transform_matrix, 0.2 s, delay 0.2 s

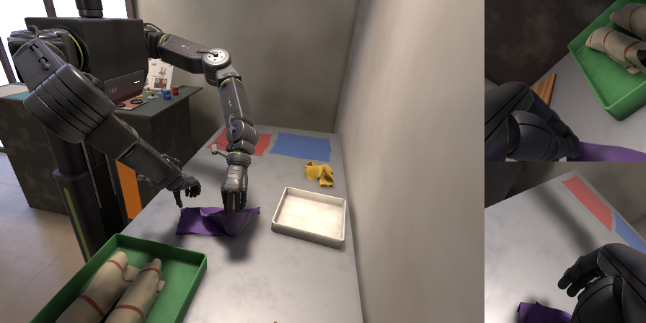R 338 -92 864, 0 9 -100, 4 100 9, 40, tips 13 13 104, 18 65 105, 4 66 105, -10 66 103, -23 68 92. L 513 -188 936, 1 -14 -99, -8 99 -14, 0, tips 11 -36 105, 15 -43 105, 4 -44 106, -11 -39 102, -23 -40 92. Base. Camera 678 -727 1383, -21 85 -48, 97 25 3
right matrix: -0.999 0.038 0.002 0.338 0.038 0.995 0.090 -0.092 0.001 0.090 -0.996 0.864; gripper: 0.040; thumb: 0.013 0.013 0.104; index: 0.018 0.065 0.105; middle: 0.004 0.066 0.105; ring: -0.010 0.066 0.103; little: -0.023 0.068 0.092
left matrix: -0.996 -0.084 0.013 0.513 -0.085 0.987 -0.136 -0.188 -0.001 -0.137 -0.991 0.936; gripper: 0.000; thumb: 0.011 -0.036 0.105; index: 0.015 -0.043 0.105; middle: 0.004 -0.044 0.106; ring: -0.011 -0.039 0.102; little: -0.023 -0.040 0.092
base: 0.000 0.000 0.000

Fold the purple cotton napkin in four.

right matrix: -0.999 0.037 0.002 0.343 0.037 0.999 -0.035 -0.083 -0.003 -0.035 -0.999 0.841
left matrix: -0.996 -0.083 0.012 0.514 -0.084 0.987 -0.136 -0.188 -0.001 -0.137 -0.991 0.936; thumb: 0.016 -0.063 0.093; index: 0.017 -0.028 0.100; middle: 0.004 -0.035 0.102
